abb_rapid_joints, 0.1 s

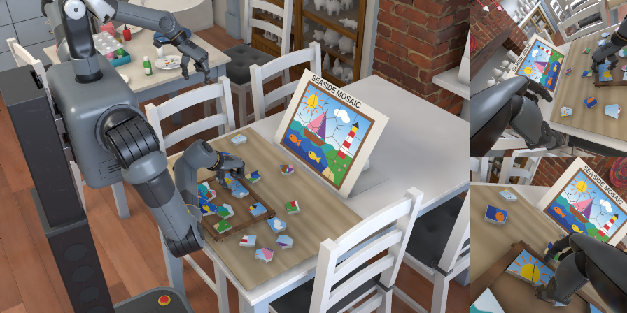R joints 11 18 -65 101 -23 -69 67, 442 46 773, 11 1 -99, 98 14 11, 29, tips 16 15 123, 26 75 125, 6 44 66, -13 42 59. L joints 39 115 -50 124 125 -37 -32, 475 352 1017, -1 0 -100, -71 70 0, 41, tips 17 -7 124, 27 -85 125, 6 -43 75, -13 -40 66. Torso joints 681. Base. Camera -150 -1223 1903, 35 73 -59, 88 -47 -6
T_ROB_R: MoveAbsJ [10.7,17.7,-64.8,101.4,-22.5,-69.3,67.4], vmax, fine, tool0;
T_ROB_R: g_MoveTo 28.6;
T_ROB_R: Set_thumb [16.1,14.5,123.4];
T_ROB_R: Set_index [26.1,74.9,125.0];
T_ROB_R: Set_middle [5.6,44.3,65.8];
T_ROB_R: Set_ring [-13.4,41.9,59.0];
T_ROB_L: MoveAbsJ [39.4,114.6,-49.5,124.1,124.9,-37.4,-31.9], vmax, fine, tool0;
T_ROB_L: g_MoveTo 40.6;
T_ROB_L: Set_thumb [16.6,-7.4,123.8];
T_ROB_L: Set_index [27.1,-85.5,125.4];
T_ROB_L: Set_middle [5.6,-43.5,74.5];
T_ROB_L: Set_ring [-13.1,-40.2,66.3];
Set_torso [680.7];
Set_base [0.0,0.0,0.0];

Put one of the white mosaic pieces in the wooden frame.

T_ROB_R: MoveAbsJ [10.5,19.5,-63.7,104.9,-20.9,-70.2,65.1], vmax, fine, tool0;
T_ROB_R: g_MoveTo 27.6;
T_ROB_R: Set_thumb [16.2,14.9,123.4];
T_ROB_R: Set_index [26.1,75.9,125.0];
T_ROB_R: Set_middle [5.6,43.8,70.8];
T_ROB_R: Set_ring [-13.4,40.9,63.5];
T_ROB_L: MoveAbsJ [39.4,114.6,-49.5,124.1,124.8,-37.4,-31.8], vmax, fine, tool0;
T_ROB_L: g_MoveTo 40.4;
T_ROB_L: Set_thumb [16.7,-7.2,123.8];
T_ROB_L: Set_index [27.1,-85.7,125.4];
T_ROB_L: Set_middle [5.6,-43.5,74.1];
T_ROB_L: Set_ring [-13.3,-40.0,66.2];
